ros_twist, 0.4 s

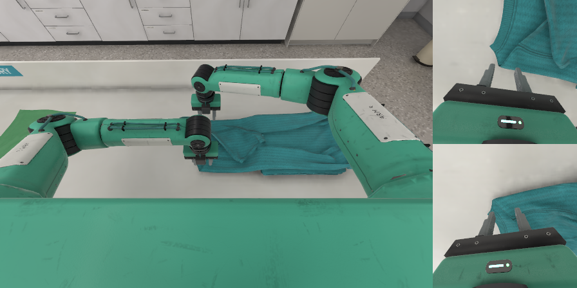R 611 40 867, 0 -1 -100, 1 -100 1, 45. L 402 52 865, 0 0 -100, 0 -100 0, 45. Base. Head 0 60. Camera 123 1 1491, 50 0 -87, 0 -100 0

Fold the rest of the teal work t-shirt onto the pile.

right_twist: {linear: {x: 0.001, y: -0.009, z: -0.030}, angular: {x: 0.00, y: 0.01, z: -0.01}}
right_gripper: {position: 0.045}
left_twist: {linear: {x: 0.003, y: -0.017, z: -0.028}, angular: {x: 0.00, y: 0.00, z: 0.00}}
left_gripper: {position: 0.045}
cmd_vel: {linear: {x: 0.000, y: 0.000}, angular: {z: 0.000}}
head: {pan: 0.00, tilt: 0.00}
